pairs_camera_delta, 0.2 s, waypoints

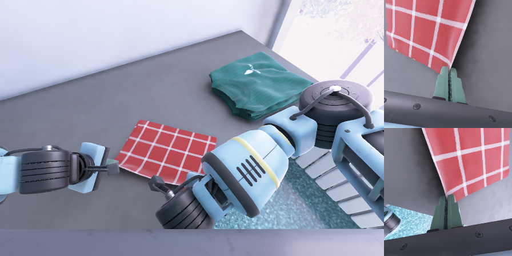R 15 171 472, 13 15 98, 24 -97 11, 2. L -240 110 516, 13 15 98, -24 96 -12, 2. Base. Head 0 54. Camera 1262, 0 -58 -81

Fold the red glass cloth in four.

R: position x=+0 y=+3 z=+1 rotation rx=+0.5 ry=+0.0 rz=+0.0 grip=-1 | L: position x=+0 y=+4 z=+1 rotation rx=+0.7 ry=+0.4 rz=-0.2 grip=-1
